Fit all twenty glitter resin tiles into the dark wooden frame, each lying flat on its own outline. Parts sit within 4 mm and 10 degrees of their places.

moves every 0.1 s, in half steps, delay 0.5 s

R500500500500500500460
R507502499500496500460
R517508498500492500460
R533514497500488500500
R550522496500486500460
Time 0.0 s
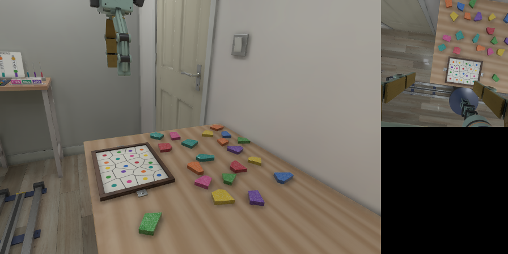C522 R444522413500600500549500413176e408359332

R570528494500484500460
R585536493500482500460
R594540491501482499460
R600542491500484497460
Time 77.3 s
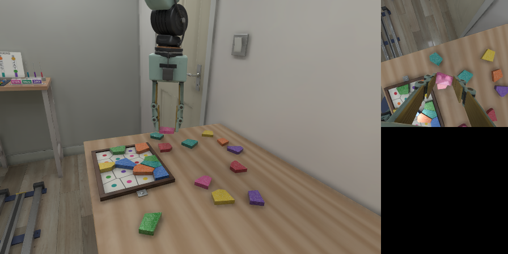C522 R482568421501600502600499504056e440391357

R472500404496538501500
R472502406496536501500
R474508411496536501500
R479516420496538504500
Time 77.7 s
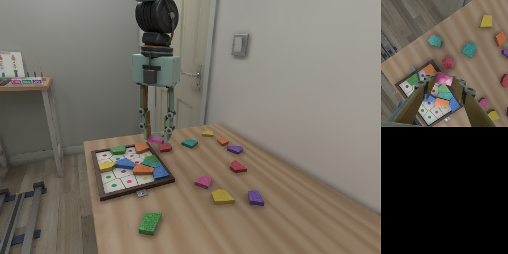C522 R477568400501600501597500475056e440383348

R481520434497538503500
R488522454496534501500
R492522470497528500500
R495518486497516500500
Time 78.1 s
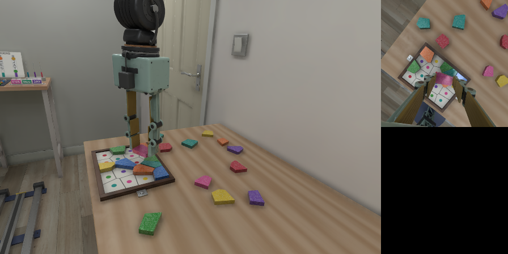C522 R470568377501600502584500445056e439375337

R499510496
R500502500499500501500
hold
hold
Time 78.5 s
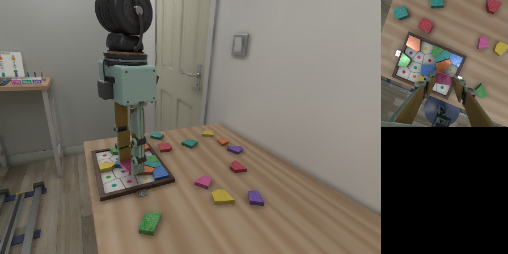C522 R466572363500600501566500425056e443375336

R500506500
R500514500
R501520501
R503520500
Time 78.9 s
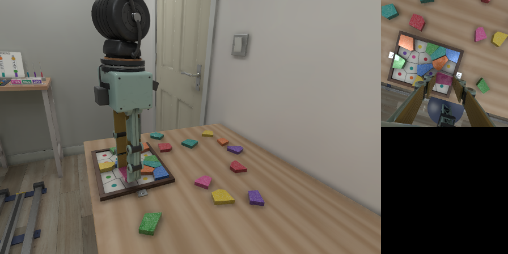C522 R466574362500600500562500422056e443376337

R503516500501502499500
R503510500501502499510
R500504500500500500505
hold
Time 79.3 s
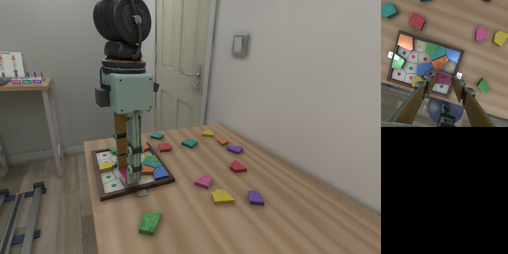C522 R466576362500600500562500422056e445378338

hold
hold
hold
R500498500
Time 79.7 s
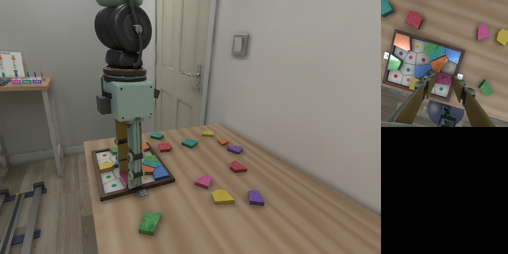C522 R466579362500600500562500421062e447380340

R500490500
R503480500
R510472499500504500500
R521470497500510500493
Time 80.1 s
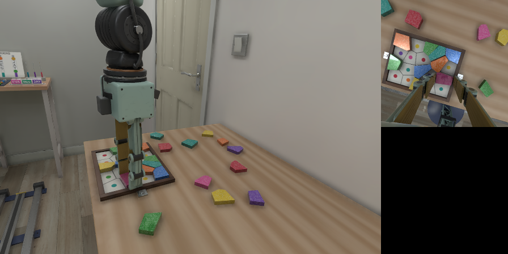C522 R466579362500600500562500421061e447380340

R540474494500514500500
R557478492500516500500
R574484490500518500500
R586488488500518500500
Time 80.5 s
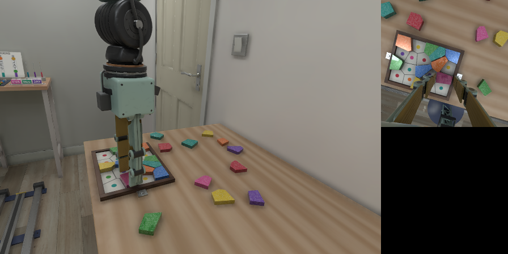C522 R467576362500600500562500421061e445379338

R594494488499516499500
R598500487499516499500
R598502487500516497500
R600502485500518497500
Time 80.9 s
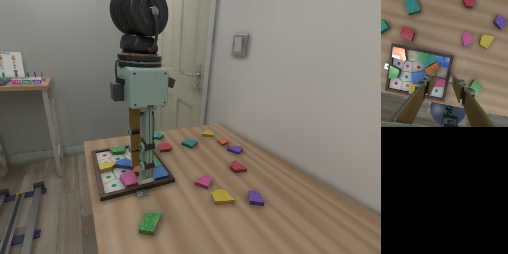C522 R477571361500600500553500415054e447376332

R596504487499518496500
R591508488499516496500
R578514491499516496500
R566518492499518496500
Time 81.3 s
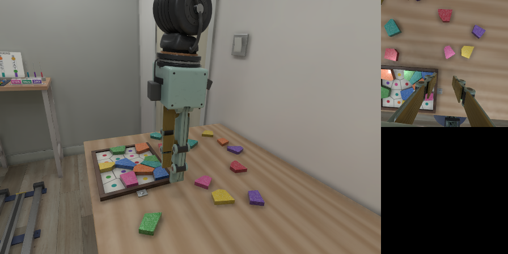C522 R497569358498600500541501409054e457378326

R546520494499514496500
R529520496500510494500
R513514499502506496500
R503508500
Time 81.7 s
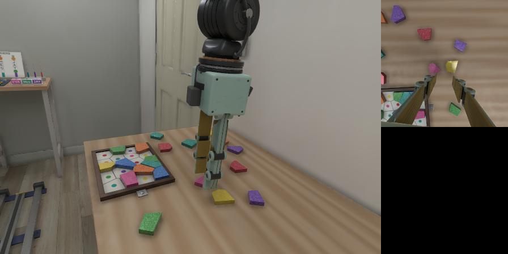C522 R517571355498600500529501404054e468384321

hold
hold
hold
hold
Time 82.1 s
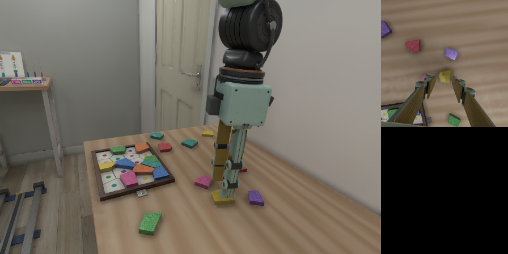C522 R526575354499600500520500402054e474389320

R500510500
R500520500
R500524500
R499520501
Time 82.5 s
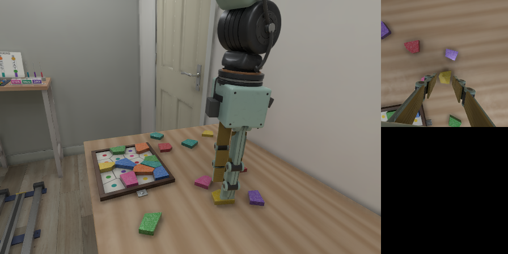C522 R526575354500600500519500402054e475390321

R500514500
R500510500
R500504500
hold
hold
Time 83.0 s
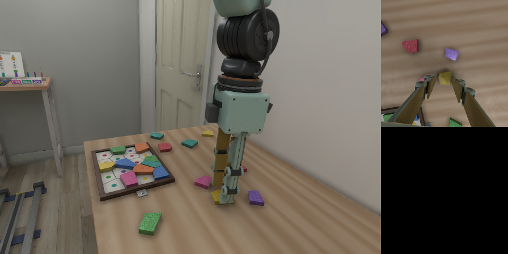C522 R526579354500600500519500402054e476392322

R500500500500500500486
hold
hold
hold
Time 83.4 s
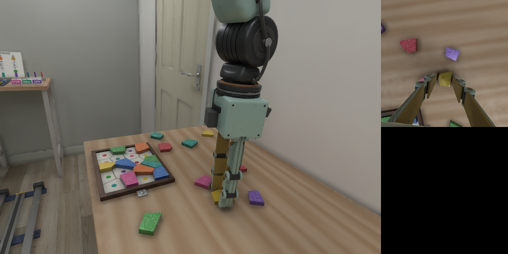C522 R526581354500600500519500402054e477394322

hold
hold
R500494500
R500486500
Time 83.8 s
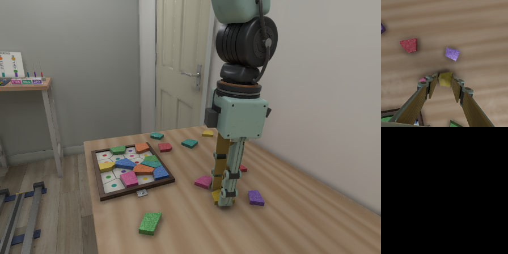C522 R526581354500600500519500402043e477394322

R496472501500496500500
R493460504500486500500
R485456511500474500500
R478460517499466501500
R470472524499464501500
R463478528500464500500
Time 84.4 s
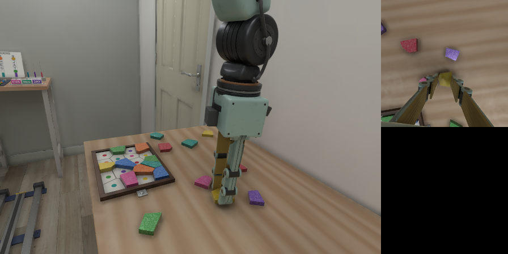C522 R526579354500600500519500402042e477393322

R459488532500464500500
R457496533499462501500
R456500534500462503500
R454500533501464501500
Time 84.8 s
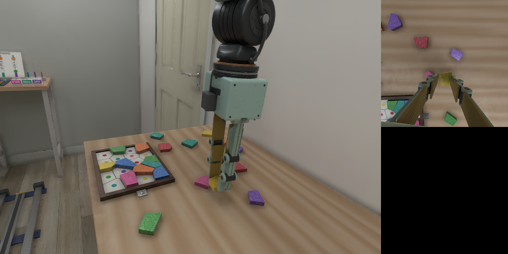C522 R523571356500600500536500407042e471387321

R453498534501464501500
R454500536501462501500
R456500534501462501500
R454500533501464501500
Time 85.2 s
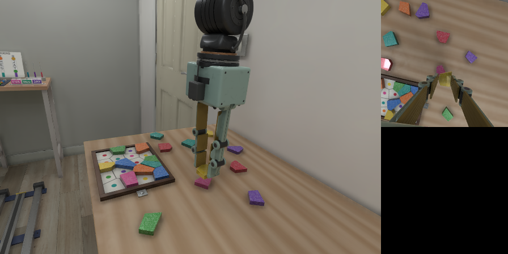C522 R515568363501600500561499421042e464383325

R454500533501464501500
R456500534500464503500
R456500534500464503500
R454500536501464501500
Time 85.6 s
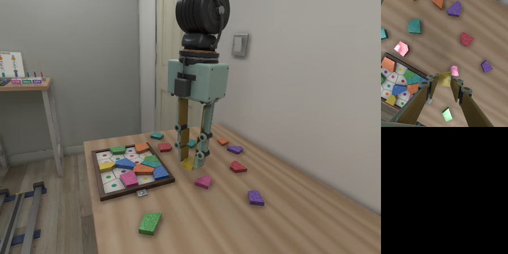C522 R505568371500600500581500441042e458382330

R453500534501462501500
R454500533501462501500
R456500534501464501500
R454500533501464501500
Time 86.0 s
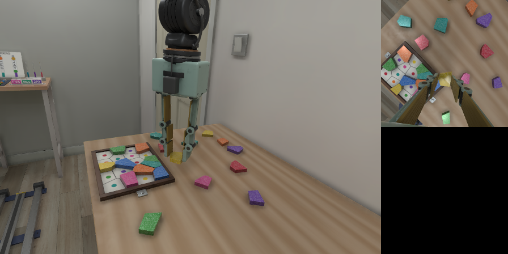C522 R495568378500600500594500466042e452382336

R454502533501464501500
R457506533501464501500
R460512530501462501500
R466516525501462501500
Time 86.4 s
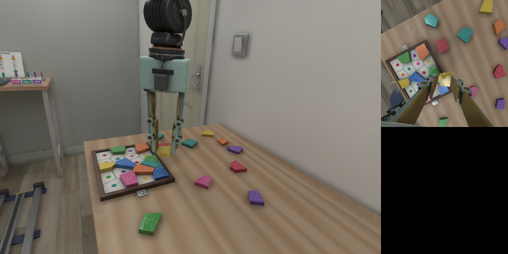C522 R484568387500600500600500497042e444381342

R476520519501466501500
R484520512501472501500
R490516507501482501500
R496510504500492500500
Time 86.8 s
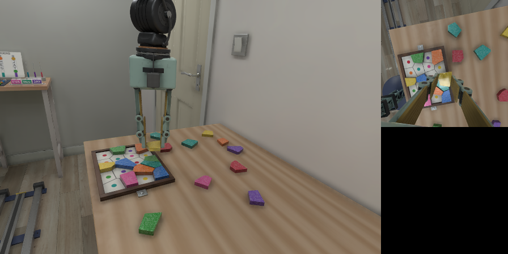C522 R475568393500600500598500521042e440381346

hold
R500502500
hold
hold
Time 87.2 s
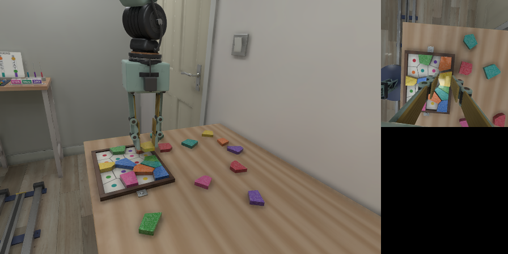C522 R469573397500600500589500546042e438384351

hold
R501506499
R501514499
R500520500
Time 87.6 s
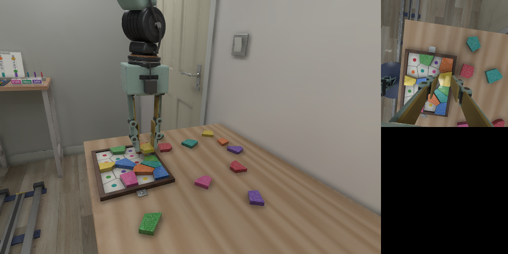C522 R469574398500600500587500549042e438385352

R500520500
R501516501
R500510500500500500505
R500504500
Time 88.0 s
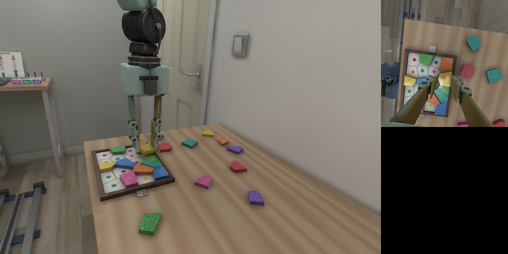C522 R469575398500600500587500549042e438385352

hold
hold
R500498500
R500490500
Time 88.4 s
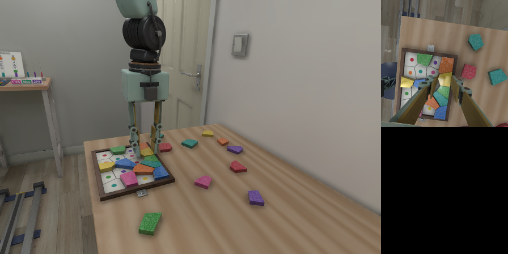C522 R469579398500600500587500549042e440388355

R499482501500498500500
R501474510500492500500
R502472523500486500505
R502474541500480500500
R501480561500476500500
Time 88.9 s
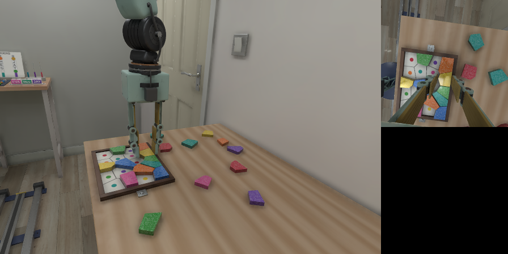C522 R469579398500600500587500549048e440388354

R504486580500474500500
R505492592500472500500
R503500596501472501500
R504506594503474500500
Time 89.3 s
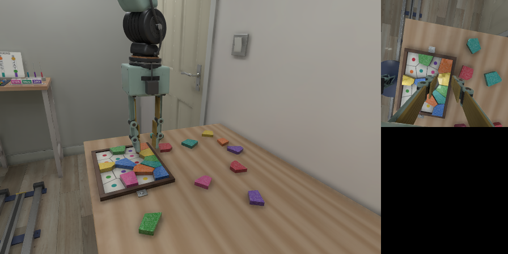C522 R469574400500600500584500554048e438386353

R506512584504474499500
R503516570504474499500
R502518550504478499500
R500516530504484499500
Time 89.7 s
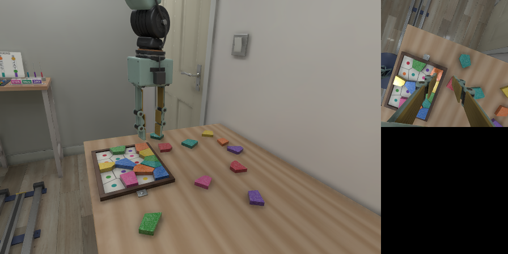C522 R470570419500600499570501571053e435392361

R499510514504490499500
R501508504
hold
hold
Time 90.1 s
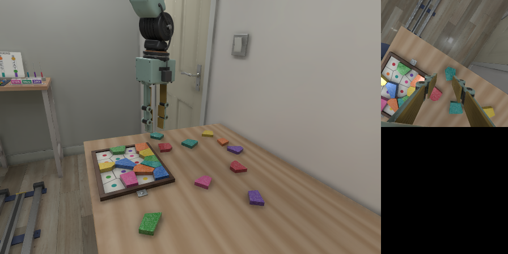C522 R471572434500600498557501582053e434398368

hold
R500512500
R500522500
R500526500
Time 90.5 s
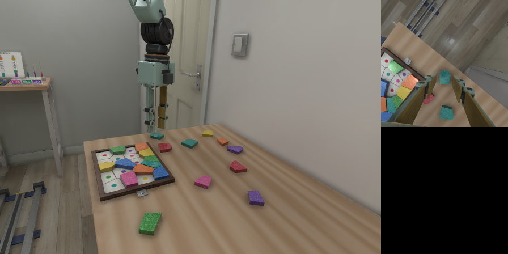C522 R471575439500600499549501587053e434402371

R500520500
R501514501
R500510500
hold
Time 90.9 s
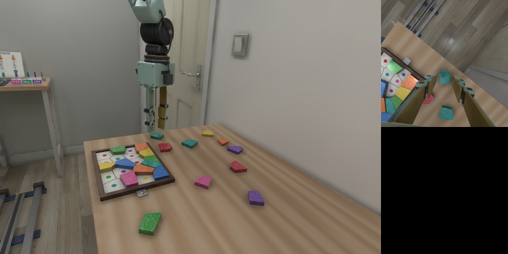C522 R471576438500600500550500587053e434402371

R500502500
hold
R500502500500500500486
hold
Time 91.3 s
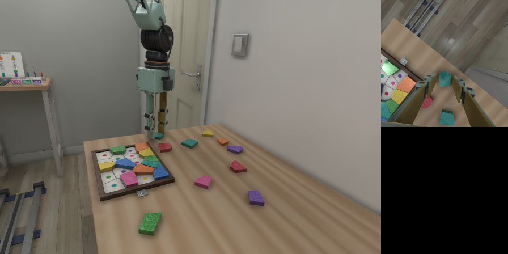C522 R471581439500600500550500587053e435405372

hold
hold
R500494500
R500484500
R497472494500504500500
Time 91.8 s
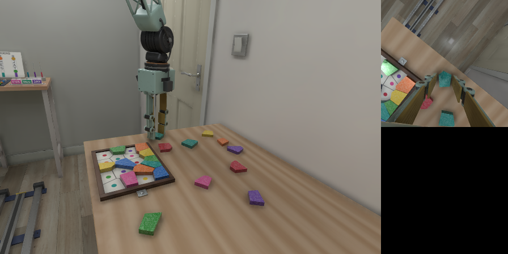C522 R471581439500600500550500587050e436405373

R494462484500508500500
R486456470500512500500
R478460452499518501500
R469470436499520501500
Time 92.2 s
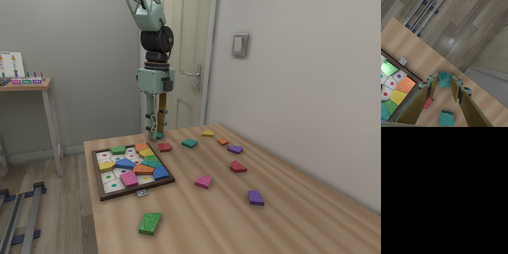C522 R471581439500600500550500587041e435405373

R463480420499520501500
R458488409499520501500
R457494404497518503500
R457500404496518501500
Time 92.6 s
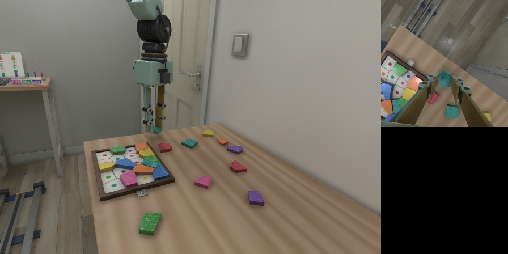C522 R469572434501600501556499583041e433398368

R457506407496520501500
R461512414497520503500
R467516427497520503500
R475518445494518503500
